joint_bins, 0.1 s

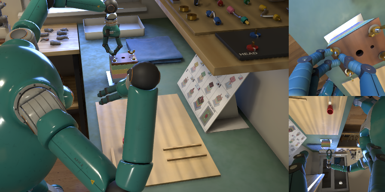R joints 41 66 39 128 131 -102 -105, 303 -243 332, 8 76 -64, -100 10 -1, 126, tips 0 -75 146, 12 74 147, -12 74 147. L joints 119 92 -107 86 -71 77 -34, 510 463 142, -1 0 -100, 67 -74 0, 2, tips 0 12 144, 12 -16 146, -12 2 140. Torso joints 417. Base. Camera -23 -1096 877, 35 78 -52, 91 -42 0

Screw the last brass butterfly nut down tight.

128 128 128 128 128 128 128 255 128 128 128 128 128 128 128 128 128 128 129 128 129 127 128 125 0 128 128 129 128 128 128 128 127 128 128 128 128 128
